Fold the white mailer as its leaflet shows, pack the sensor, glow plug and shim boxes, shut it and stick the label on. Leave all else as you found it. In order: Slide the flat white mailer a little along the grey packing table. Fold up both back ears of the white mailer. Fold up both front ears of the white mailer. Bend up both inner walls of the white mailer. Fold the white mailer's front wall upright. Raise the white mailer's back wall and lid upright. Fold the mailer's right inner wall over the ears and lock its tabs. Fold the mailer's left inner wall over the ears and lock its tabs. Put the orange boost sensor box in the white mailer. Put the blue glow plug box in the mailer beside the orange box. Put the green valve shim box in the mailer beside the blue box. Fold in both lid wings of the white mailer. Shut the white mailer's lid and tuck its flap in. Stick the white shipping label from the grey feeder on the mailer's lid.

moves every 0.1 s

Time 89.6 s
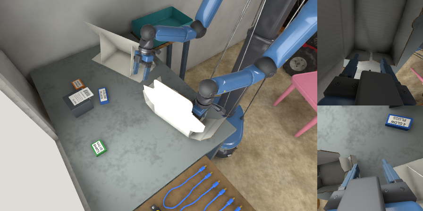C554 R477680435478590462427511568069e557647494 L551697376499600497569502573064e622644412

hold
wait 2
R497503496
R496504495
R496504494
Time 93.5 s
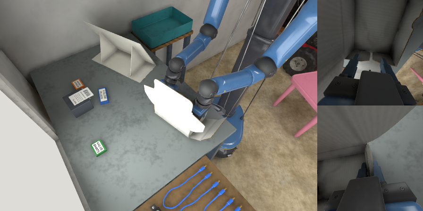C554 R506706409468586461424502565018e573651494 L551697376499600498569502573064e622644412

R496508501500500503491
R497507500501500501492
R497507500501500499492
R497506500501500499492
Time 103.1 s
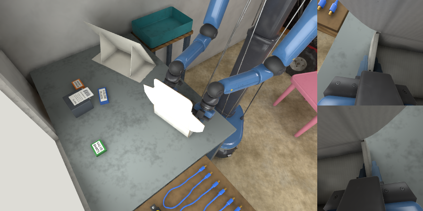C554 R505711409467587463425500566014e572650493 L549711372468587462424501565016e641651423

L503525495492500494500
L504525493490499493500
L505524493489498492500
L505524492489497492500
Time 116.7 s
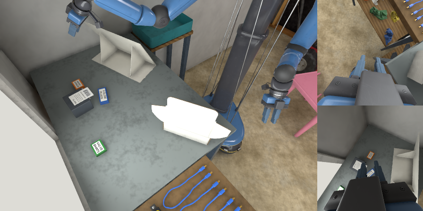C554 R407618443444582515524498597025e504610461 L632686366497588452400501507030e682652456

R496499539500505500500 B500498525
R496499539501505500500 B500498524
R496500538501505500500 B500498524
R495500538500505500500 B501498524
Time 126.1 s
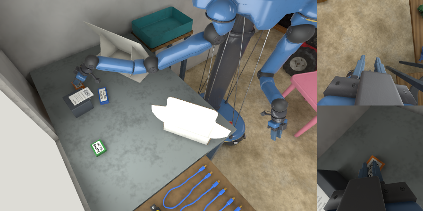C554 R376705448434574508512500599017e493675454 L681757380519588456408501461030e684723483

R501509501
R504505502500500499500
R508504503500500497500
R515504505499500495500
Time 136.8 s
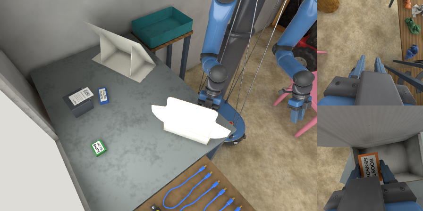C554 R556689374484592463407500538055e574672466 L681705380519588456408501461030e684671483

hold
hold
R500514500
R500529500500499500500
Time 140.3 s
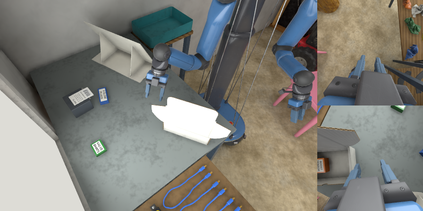C554 R493680399484592464404493527060e559670455 L681705380519588456408501461030e684671483

R441490524501497503500
R441489524502496503500
R441489525503494503500
R442489525504492504500
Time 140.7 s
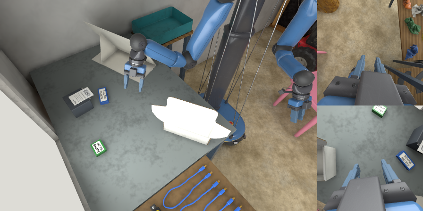C554 R467675410483592465403489520065e540665453 L681705380519588456408501461030e684671483

R443489525505490503500
R443488525507488502500
R443488526510486501500
R445489527512484499500
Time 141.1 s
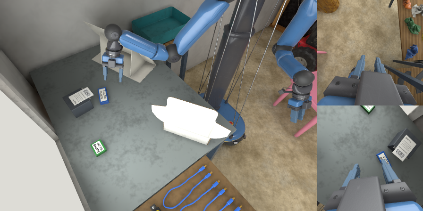C554 R445670420485594470401486503065e518652453 L681705380519588456408501461030e684671483

R451490524512484496500
R457491522512485494500
R466492518511487494500
R477493513509490496500
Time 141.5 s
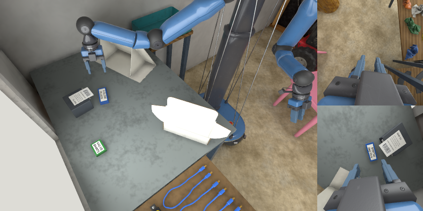C554 R422666431500599486403496475065e498630452 L681705380519588456408501461030e684671483

R487496507506494498500
hold
hold
hold
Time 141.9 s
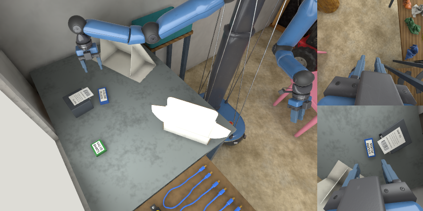C554 R419665433502600492405500470065e494624451 L681705380519588456408501461030e684671483

R500500500500500500500
hold
R500500500 L500500500
R500504500e500504499 L500504500e500505500
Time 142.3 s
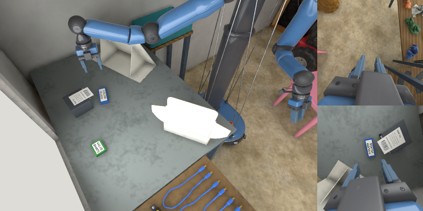C554 R419665433502600492405500470065e494624451 L681705380520588456408501461030e684671483

R500511500e500511499 L500511500e500511500
R500517500e500517500 L500517500e500517500
R500522500e500520500 L500522500e500520500
R500526500e501522500 L500525500e500521501
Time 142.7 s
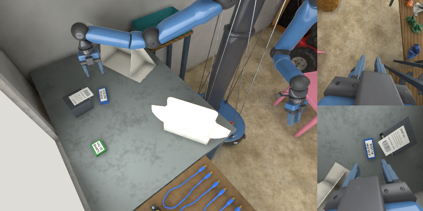C554 R419673433502600492405500470065e494631451 L681713380519588456408501461030e684678483

R500523500e500521500 L500523500e500520501
R500519500e500520500 L500520500e500520500
R500519500e500520500 L500520500e500520500
R501520500e500520500 L500520500e500520500
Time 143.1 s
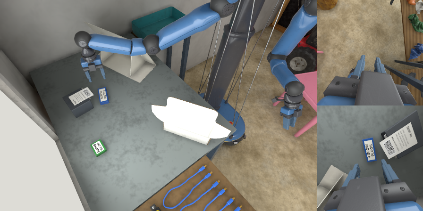C554 R419684433502600492405500470065e494640451 L681724380520588456408501461030e684687483

R501519500e500520500 L500519500e500520500
R500519500e500519500 L500519500e500520500
R500519500e500519500 L500519500e500520500
R500518500e500519500 L501518500e500520500
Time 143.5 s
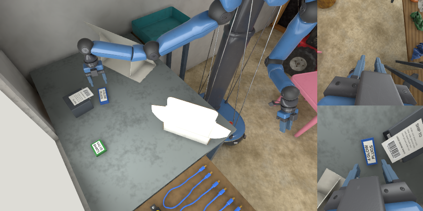C554 R419692433503600492405500470065e495649451 L681731380520588456408501461030e684695483

R500517500e499519500 L501517500e500520500
R500514500e499518500 L500514500e500520499
R500507500e499512500 L500508500e500514499
hold
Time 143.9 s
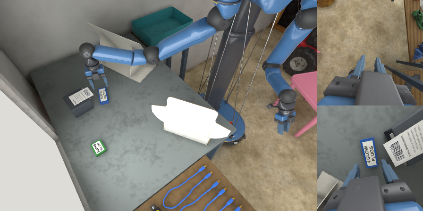C554 R419698433502600492405500470065e494656451 L681737380520588456408501461030e684703483

L500500500
hold
hold
hold
R500516500500499500500
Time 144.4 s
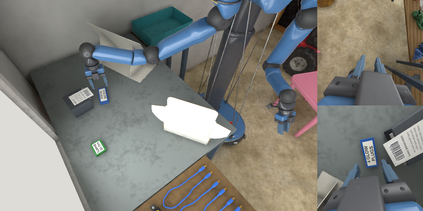C554 R419697433502600492405500470065e494656451 L681737380519588456408501461030e684703482

R499530499
R499532499
R499527500
R500520500
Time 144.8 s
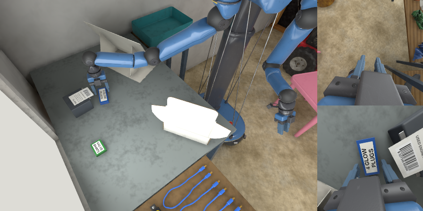C554 R418709433503600492405500469065e495658451 L681737380520588456408501461030e684703482

R500512500500500500495
R500507500
hold
R500501500
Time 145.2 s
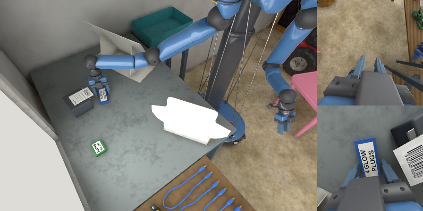C554 R418714433503600492405500469060e495658451 L681738380519588456408501461030e684703482

R500500500500500500487
hold
hold
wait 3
R500498501 L500499500
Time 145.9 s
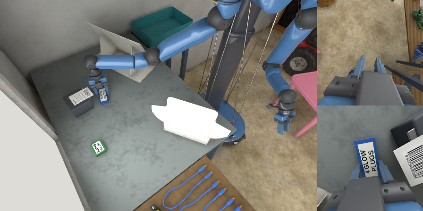C554 R418714433503600492405500469050e495658451 L681738380520588456408501461030e684703482

R500494501e501496500 L500495500e500495500
R500489500e501490500 L500489500e500489500
R501484500e500484500 L500484501e500483501
R501479500e500481500 L501480501e500480500
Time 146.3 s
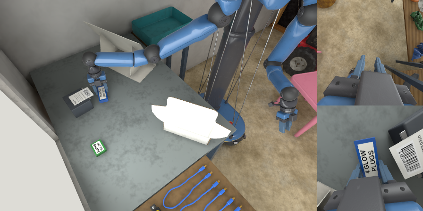C554 R418709433503600492405500469050e495654451 L681732380520588456408501461030e684699482

R500474500e500479500 L501476500e500480499
R500474500e500480500 L500475500e500480498
R500477500e500480500 L500478500e500480499
R500480500e500481500 L500481500e500480500
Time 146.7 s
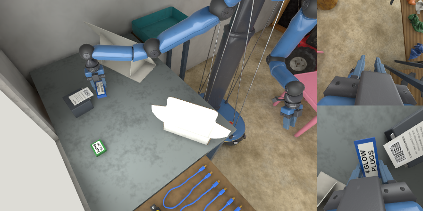C554 R418698433503600492405500469050e495645451 L681721380520588456408501461030e684690482

R500480500e500481500 L500481500e500481500
R500481500e500481500 L500481500e500481500
R500481500e500481500 L501482500e500480500
R501480500e501481500 L501481500e500480500
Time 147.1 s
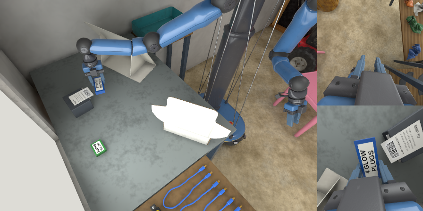C554 R418691433503600492405500469050e495636451 L681714380520588456408501461030e684682482

R501479500e500481500 L500480500e500480500
R500480500e500481500 L500481500e500480500
R500480501e500480500 L500481500e500480500
R500480501e500480500 L500480500e500480500
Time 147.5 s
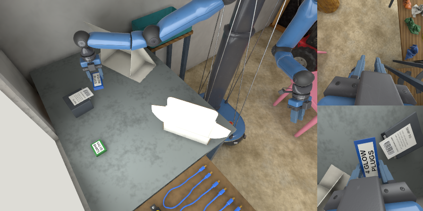C554 R418681433503600492405500469050e495628451 L681704380520588456408501461030e684673482

R500480500e500480500 L500481500e500480500
R500479500e500481500 L501480500e500480501
R500479500e500481500 L501480501e500480501
R501481500e500481500 L500482501e500480501
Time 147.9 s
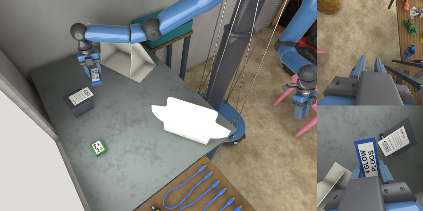C554 R418672433503600492405500469050e495619451 L681695380519588456408501461030e684664482

R501480500e500481500 L500481500e500480500
R500481500e500481500 L500481500e500480500
R500485500e500481500 L500485500e500480501
R500490500e500486500 L500491500e500485501
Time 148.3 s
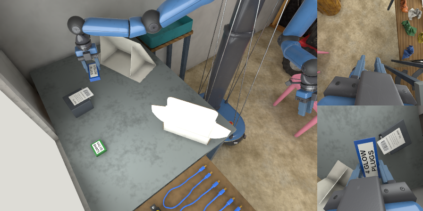C554 R418665433503600492405500469050e495610451 L681688380520588456408501461030e684655482

hold
hold
hold
hold
L501499500
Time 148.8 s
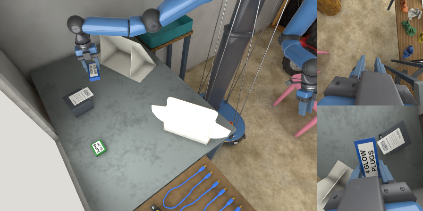C554 R418665433503600492405500469050e495609451 L681688380520588456408501461030e684654483

R502499500
R509500497500503501500
R519503493499506502500
R531506489498508502500
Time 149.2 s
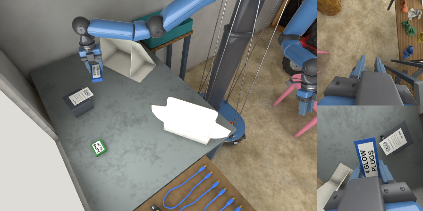C554 R424666431500600491403498475050e500616451 L681688380520588456408501460030e684654483

R541507486498511502500
R548509483498513503500
R554510481497513503500
R558511480497512502500
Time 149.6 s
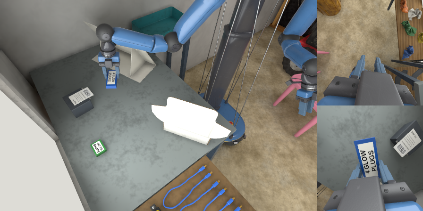C554 R446670423494599488400493494050e520636450 L681688380520588456408501460030e684654483

R560512479498510501500
R559513479499508500500
R559512479499507499500
R559512479500505499500
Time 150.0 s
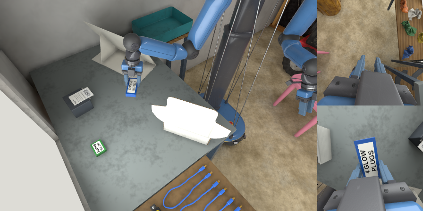C554 R473675414491599487401492507050e542648451 L681688380520588456408501460030e684654482

R559512480500503499500
R560512480500502499500
R559512479500502499500
R559512478500503499500
